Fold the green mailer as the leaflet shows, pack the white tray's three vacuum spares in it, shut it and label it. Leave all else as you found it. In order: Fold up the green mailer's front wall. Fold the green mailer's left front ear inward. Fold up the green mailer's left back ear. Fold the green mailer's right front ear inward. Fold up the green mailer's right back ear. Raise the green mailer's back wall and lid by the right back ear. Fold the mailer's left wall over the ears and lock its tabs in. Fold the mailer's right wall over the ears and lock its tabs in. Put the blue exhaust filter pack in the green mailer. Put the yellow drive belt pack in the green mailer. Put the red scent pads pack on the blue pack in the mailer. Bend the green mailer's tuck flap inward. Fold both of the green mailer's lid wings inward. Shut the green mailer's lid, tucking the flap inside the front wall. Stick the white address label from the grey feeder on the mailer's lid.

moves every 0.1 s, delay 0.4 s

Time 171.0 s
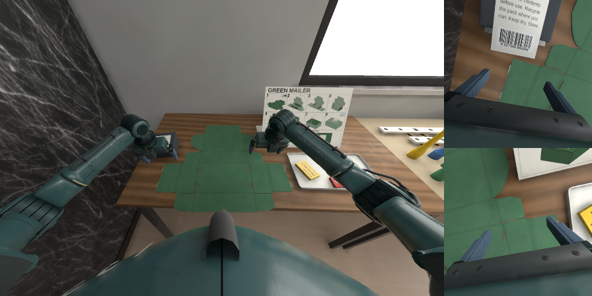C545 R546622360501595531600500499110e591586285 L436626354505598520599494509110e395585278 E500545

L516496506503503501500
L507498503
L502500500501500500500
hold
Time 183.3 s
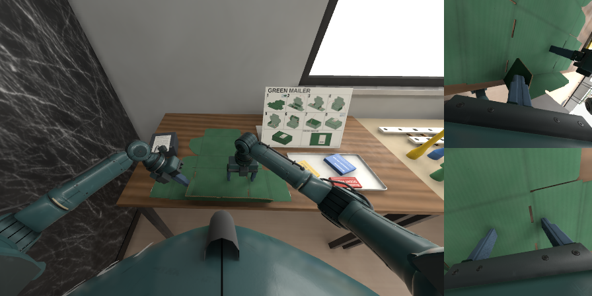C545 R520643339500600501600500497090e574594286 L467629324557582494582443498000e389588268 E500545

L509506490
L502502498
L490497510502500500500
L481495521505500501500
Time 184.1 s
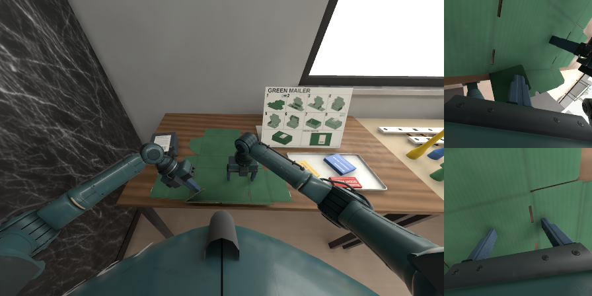C545 R520643339500600501600500497090e573594286 L474630320557582489582443503000e394591271 E500545

L477508541506499518500
L473511538506499519500
L471513535507499519500
L470514534507499518500
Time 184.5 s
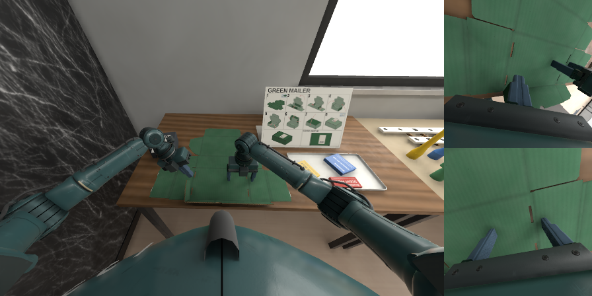C545 R520643339500600501600500497090e573594286 L466629337541591497591459497000e397587279 E500545

L469515533507499517500e510490514
L472516531506500516500
L481518521504500511500
L492519510502500506500
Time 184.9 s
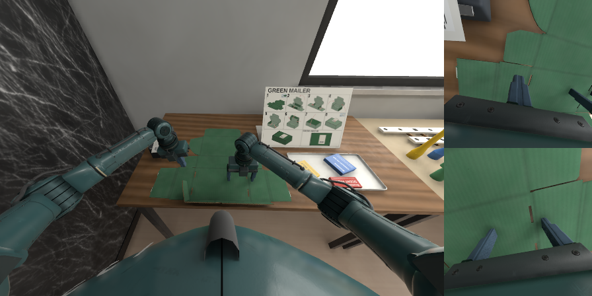C545 R520643339500600501600500497090e573594286 L455633353516599507599485495000e402582288 E500545

L497517503
L500514501
L501509501
hold
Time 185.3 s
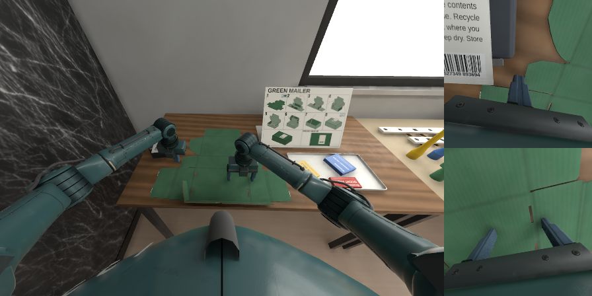C545 R520643339500600501600500497090e573595286 L445640363497599514600504495000e407579292 E500545

hold
L504507500
L507506500
L510505500
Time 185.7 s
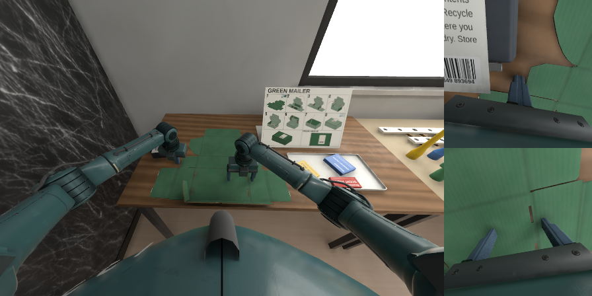C545 R520643339500600501600500497090e573595287 L444643364495599514600506495000e409581293 E500545

L513505499
L511505499
L508504499
L506498500500500498500
L505491500500500497500
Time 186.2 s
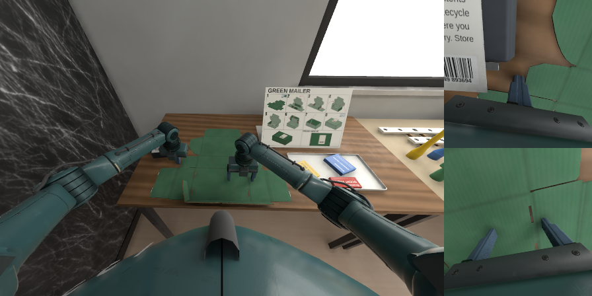C545 R520643339500600501600500497090e574595286 L445643364494599514600507496000e410581293 E500545

L507485500499500496500
L510483500499500495500
L512484500499500492500
L515485499500500490500
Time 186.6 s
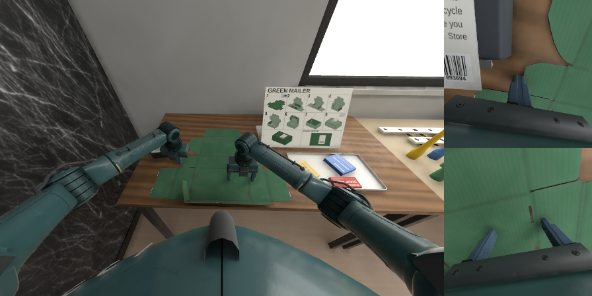C545 R520643339500600501600500497090e574595286 L447642363494599515600506496000e410581293 E500545

L517488499500501487500
L519490499499501484500
L520494499498501482500
L522497499498501482500
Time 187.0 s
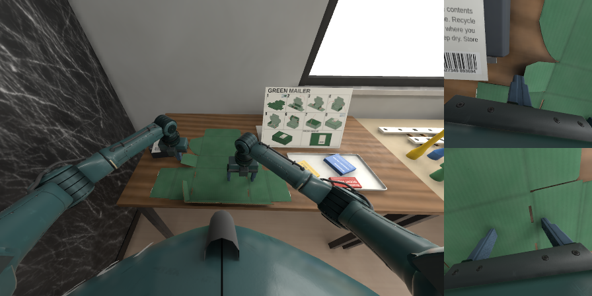C545 R520643339500600501600500497090e574595286 L449635363502599514600499496000e408579293 E500545

L523499500499503486500
L524500500500504491500
L525501500501503496500e508501504
L525501500
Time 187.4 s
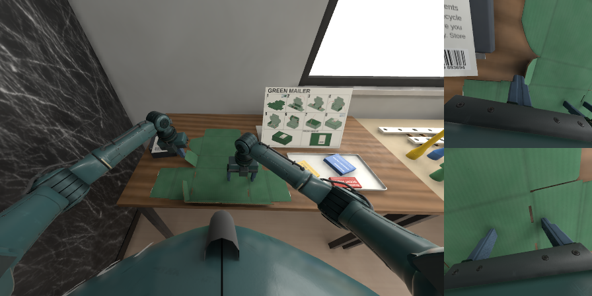C545 R520643339500600501600500497090e574595286 L455630363523596513597477496000e406580291 E500545

L525503500500501499500
L524506500
L522510500
L520514500
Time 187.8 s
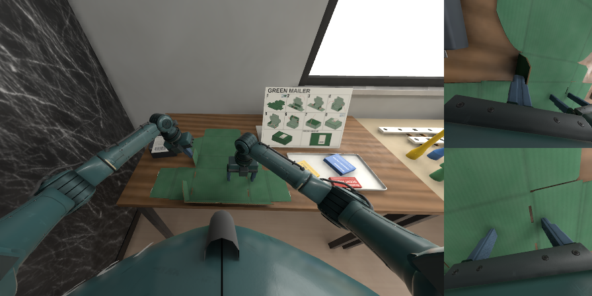C545 R520643339500600501600500497090e573595286 L465630362534593512594467491000e408582291 E500545

L517518500
R501511497499499501485 L514519500
R502499496 L508513500
R505484493500499503470 L501504501500500501500
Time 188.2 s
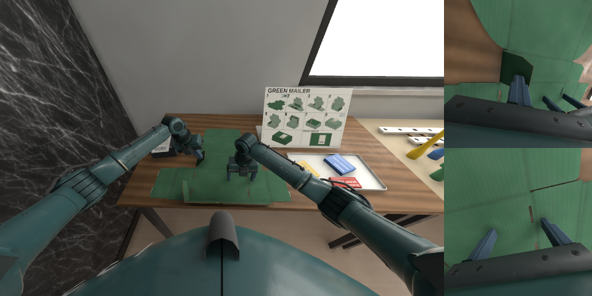C545 R520643339500600501600500497090e573595286 L475633362535593512594466491000e414583293 E500545

R510469488503499507500 L490491498498499503500
R517463481505499510475 L482481495497499506510
R522464476505500512500e544498477 L484481490496499508500
R524465474505500514478 L492487485496499508520
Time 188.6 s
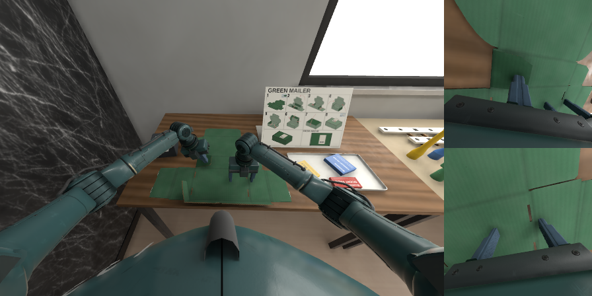C545 R520642337500600500600500497075e574595285 L480639361535593511594466491000e419586293 E500545

R523468471506500514500 L502493482497499507500
R521473467507499515480 L510499480497500507520
R518486461507498516500 L515503478497500507500
R515499455507498517485 L515503479498500506520
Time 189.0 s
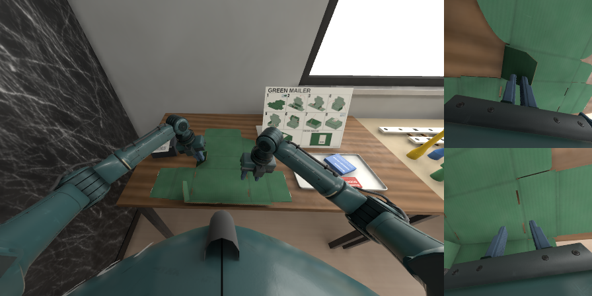C545 R528627329485599507599515498041e588594279 L474632358526596508596474494015e415583294 E500545

R511509452507497516500e547472431 L513505479498500506500
R508515454506497515492e546451442 L512507480498500506520
R506523470505497512500e530459462 L511511481498500506500
R504531489503498508500e511484479 L510513481498500506521
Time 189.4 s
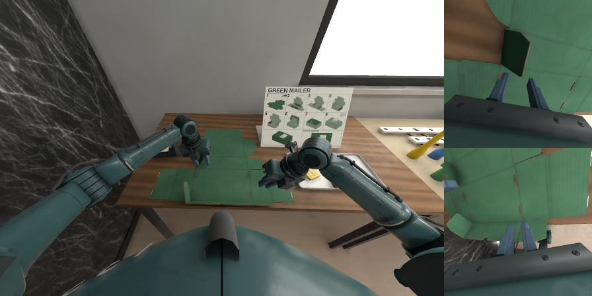C545 R536618314463591517593537503012e607592260 L478631350516599504599484495043e416583294 E500545

R502534505501499504500 L510514480498500506500
R501531512 L510514481499500505515
R500519509 L507515487499500504500
R500507503 L503516494499500502509e504503499
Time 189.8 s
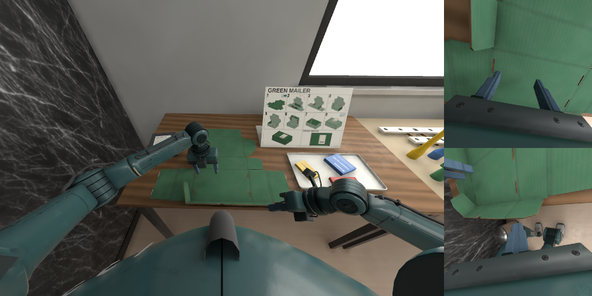C545 R539626298446581523584553511000e624577236 L483635341507600502600493495072e420585294 E500545

L501516497
L500515499500500500500
L500513499
hold
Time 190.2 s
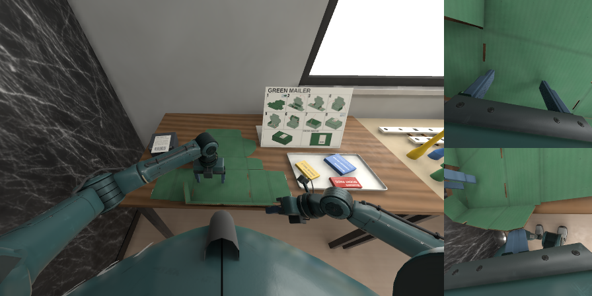C545 R540637301444579523582555511000e622582235 L486641335500600500600500496096e424588293 E500545

L500513499
hold
hold
hold
R501500502
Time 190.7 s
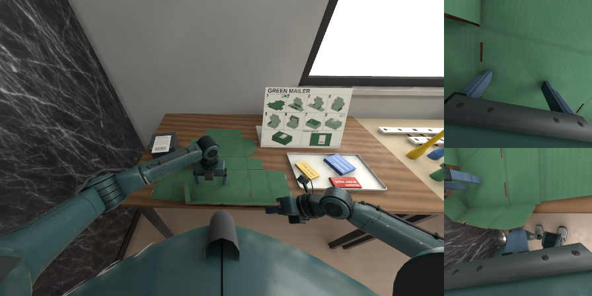C545 R540637302444579523583555511000e622582235 L486643335500600500600500496101e424588294 E500545

R501501503
R501501503
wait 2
R505496506
R510492512
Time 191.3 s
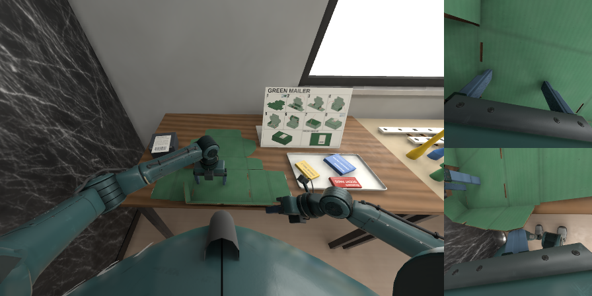C545 R540637302444579523583555511000e622582235 L486643335500600500600500496101e424588294 E500545

R510491518497500500500
R506492522494500500500
R500492524493500501500
R495492523493500501500
R491492522493500500500
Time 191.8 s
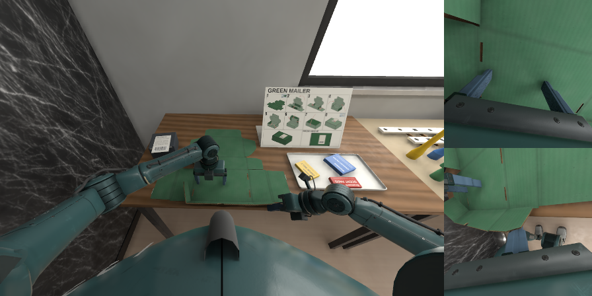C545 R542635304444579523583555512000e622581236 L486643335500600500600500496101e424588294 E500545

R487493520493500500500
R484494518493500500500
R481495514493500500500
R478496511493500500500
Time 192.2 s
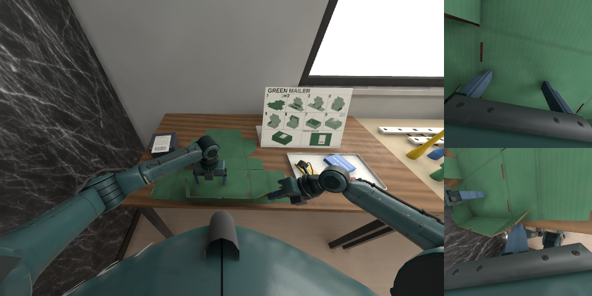C545 R543631313443581516582557506000e619584245 L486643335499600500600501496101e424588294 E500545

R477498507493500500500
R477500503493500501500
R477502500492500501500
R477503496492500500500
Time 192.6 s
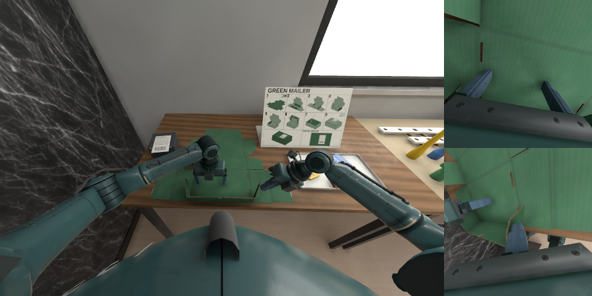C545 R536628320443582507582557500000e612590256 L486643335499600500600501496101e424588294 E500545

R478505492493500500500
R481507488494500500500
R484507487496500500500
R490505491
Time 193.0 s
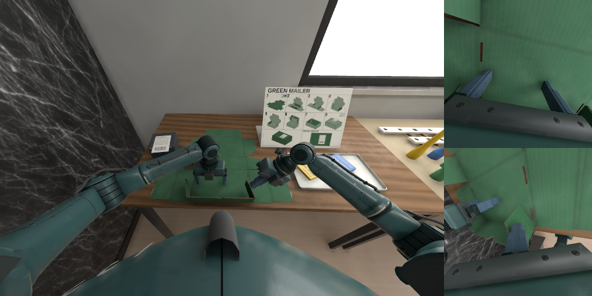C545 R526628321442582498582557494000e604593264 L486643335499600500600501496101e424588294 E500545

R498502499
R511498510502500500500
R521494520505500499500
R523495531507500494500
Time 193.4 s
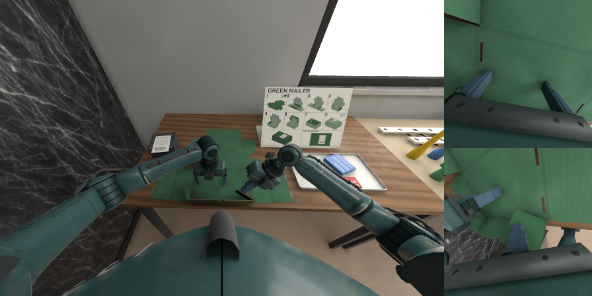C545 R518630317443581491582556490000e599596266 L486643335500600500600501496101e424588294 E500545

R521497540507500488500
R521500543506499484500
R522504542505499482500
R526508540505500481500
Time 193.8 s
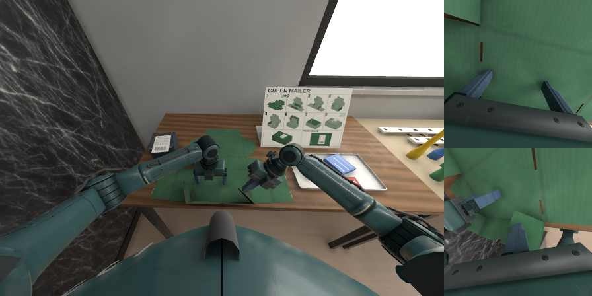C545 R521629320443582494582556491000e601595266 L486643335500600500600501496101e424588294 E500545

R529511537505501481500
R532513534506501482500
R533514532506501482500
R532516531505501482500
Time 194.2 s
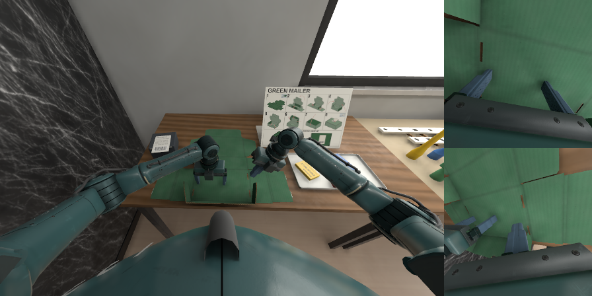C545 R531629336462592501592538497000e597589277 L486643335499600500600501496101e424588294 E500545

R529517529505501483500
R520518520504501489500
R510518510502500495500
R504518503
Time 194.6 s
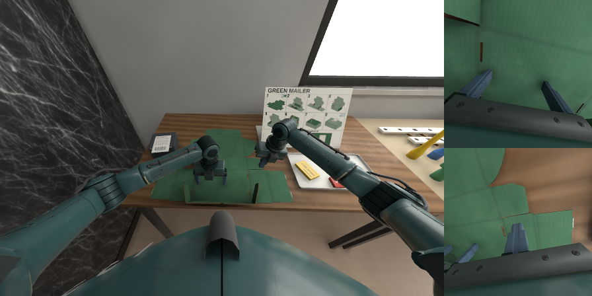C545 R544633351488599509599512497000e593585284 L486643335500600500600501496101e424588294 E500545

R500515501
R499509501
R500504501
hold
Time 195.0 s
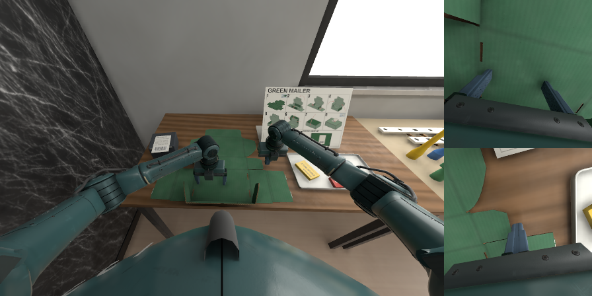C545 R553640359505599514600495497000e590584288 L486643335500600500600501496101e424588294 E500545

hold
R496503501 L501516499
R493503501 L501518499
R489504501
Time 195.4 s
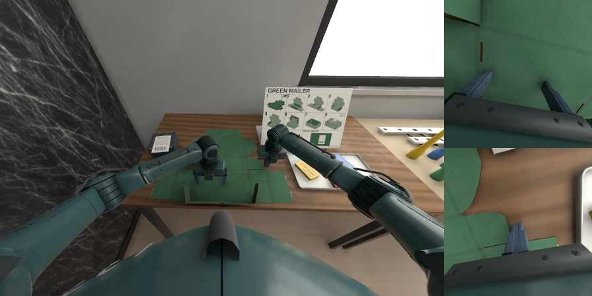C545 R554643359505599514600495497000e589585287 L486643335500600500600500496101e424588294 E500545

R490504501
R492504501
R494502501
R494496501
R494489501500500502500
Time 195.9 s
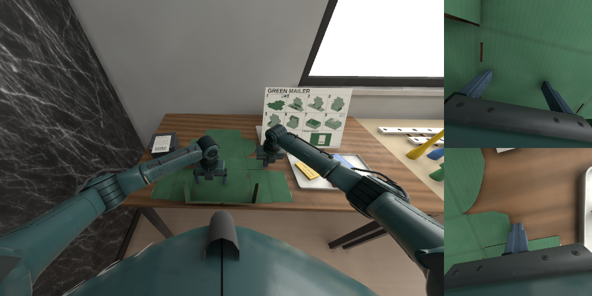C545 R552643359506599514600495497000e588585288 L486643335500600501600501496101e425588294 E500545

R492484501500500504500
R489484501499499506500
R488486501499499508500
R486487502500500510500
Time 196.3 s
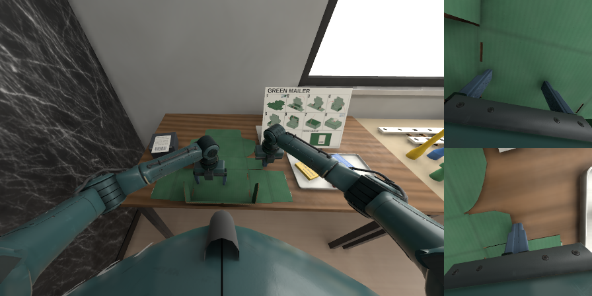C545 R551643359507599514600494496000e587585288 L486643335499600500600501496101e424588294 E500545

R484488502500500513500
R482490502500500516500e506500496
R480494502500499518500
R479497501500499518500
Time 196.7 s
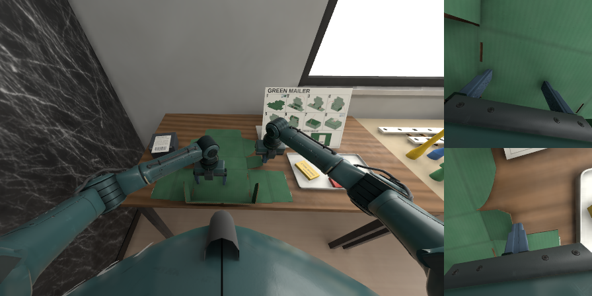C545 R549636359501599514600500496000e589584289 L486643335499600500600501496101e424588294 E500545

R480499502500498514500
R478500502501496509500 L500518499
R475501502
R475501502
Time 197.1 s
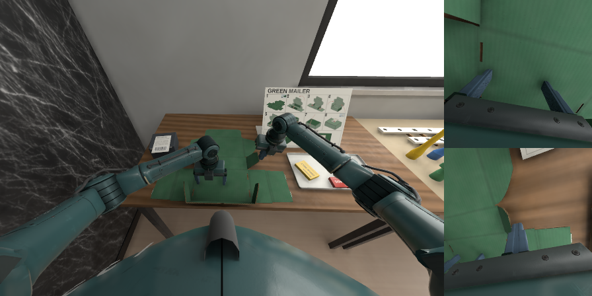C545 R543631360481597515598520497000e591584287 L486643335500600501600501496101e425588294 E500545

R476504503
R477507503
R478511502
R480515502
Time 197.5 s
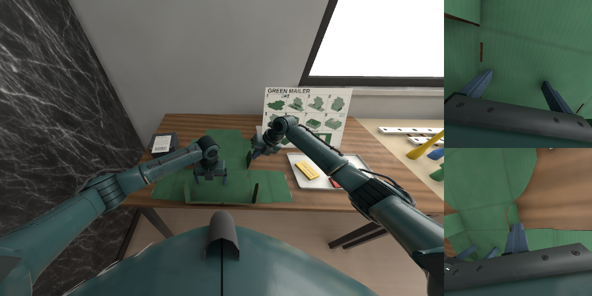C545 R533630360467593515594534501000e589586287 L486643335500600500600501496101e425588294 E500545

R483519502
R487520502
R493514501
R500504501500500501500
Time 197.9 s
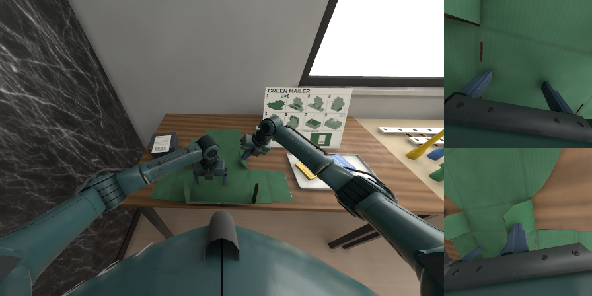C545 R524632360467593515594533501000e582587289 L486643335499600500600501496101e425588294 E500545

R516490501499504504500
R530480501497509508510
R534479501491513510500
R531483501485516511524
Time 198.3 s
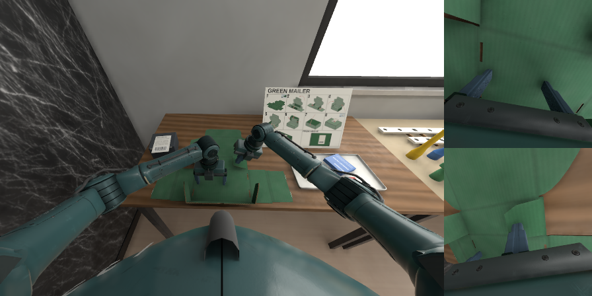C545 R518638360467593515594533501000e577590290 L486643335500600500600501496101e425588294 E500545

R524488502481517511500
R519494502478517511522
R516496502476516511500
R516497501475516511521
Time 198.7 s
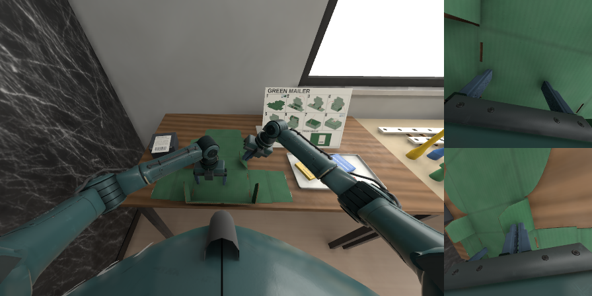C545 R527632360459590514590542488009e585589287 L486643335500600501600501496101e424588294 E500545

R515497502475517511500
R513498502476517511521
R509500502476518511500
R503503502476518511520
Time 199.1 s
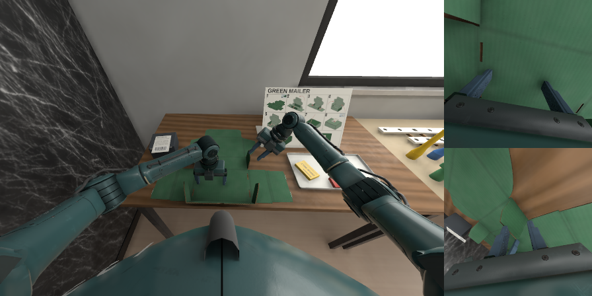C545 R537627360446584499575547453040e586586288 L486643335500600500600501496101e425588294 E500545

R498506503477519512500
R495508502477520512519
R494510502477520512500
R491510503477520512518
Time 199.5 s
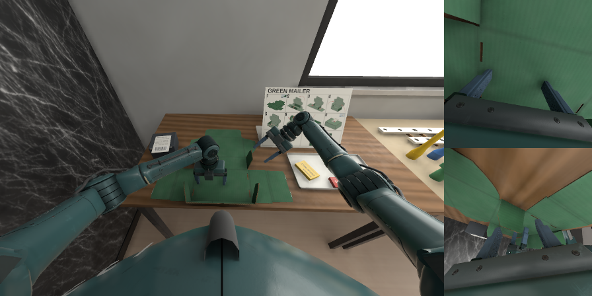C545 R542625359430571487551536421070e583583292 L486643335500600500600501496101e425588294 E500545

R486510503478519511500
R482510502481517510500
R477509501488511506500
R476507500e496512492
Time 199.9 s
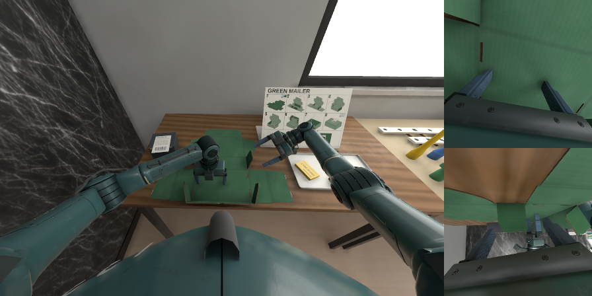C545 R540628360415552489520512403097e579584293 L486643335500600500600501496101e425588294 E500545

R484504501e498505497
R494503501e500502499
hold
hold
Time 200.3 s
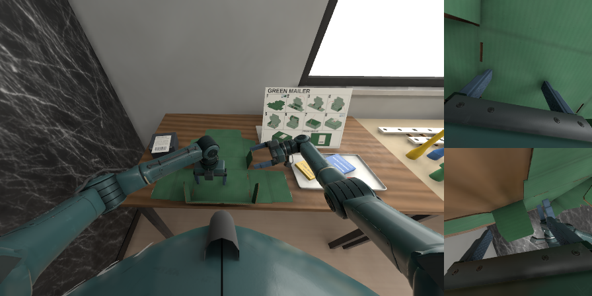C545 R533631360407537498497487401110e576590290 L486643335500600500600501496101e425588294 E500545

R501502502
hold
R500502497
R498502488499500500500
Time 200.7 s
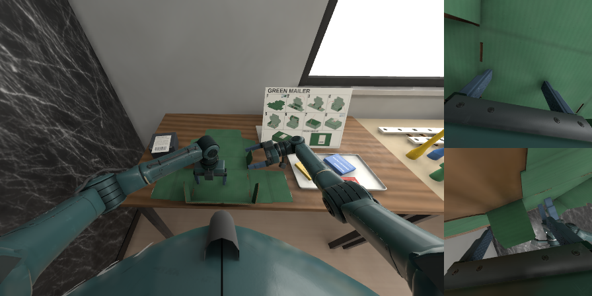C545 R528632360407537498496486401110e576591289 L486643335500600500600501496101e425588294 E500545

R497498484498500501500
R497491485497500501500
R495489482495499500500
R494490479494498500500
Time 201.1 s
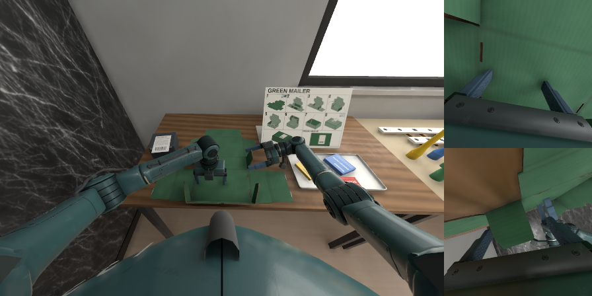C545 R528632358407537498496486401110e576592288 L486643335500600500600500496101e425588294 E500545

R495492478494498500500
R497494476493498499500
R499497475492498499500
R499500474492498500500
